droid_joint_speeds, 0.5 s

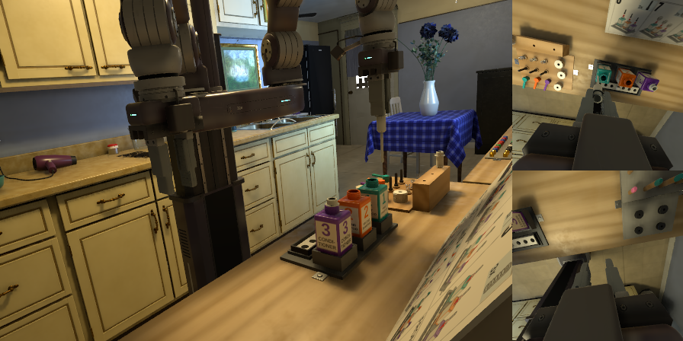R joints 39 22 19 124 0 15 -40, 285 -374 228, -1 1 -100, 1 -100 -1, 30. L joints -18 15 28 102 -1 35 20, 403 81 280, 1 1 -100, 2 -100 -1, 18. Torso joints 877. Base. Camera 715 -634 347, -69 69 -23, 72 68 -11

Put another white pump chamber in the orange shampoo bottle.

[0.00, 0.00, 0.00, 0.00, 0.00, 0.00, 0.00, 0.68, -0.50, 0.21, -0.05, -0.23, 0.02, 0.07, 0.48, 0.86, 0.000, 0.000, 0.000, 0.000]
